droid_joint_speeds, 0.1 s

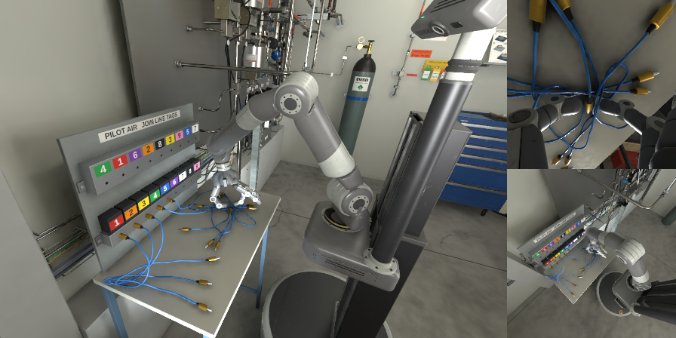R joints -34 31 -39 110 -137 -72 -27, 506 32 755, -22 3 -97, -84 -51 18, 24, tips 0 -26 158, 30 124 157, 0 22 160, -30 125 156. Torso joints 561. Camera 97 750 1353, 36 -82 -45, -90 -43 6

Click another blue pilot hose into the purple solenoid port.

[0.03, 0.07, 0.03, 0.01, 0.03, 0.09, -0.07, 0.88, 0.000, 0.012, 0.001, 0.000, 0.000, 0.000, 0.000, -0.016, 0.000, 0.000, 0.000, 0.000, 0.000]
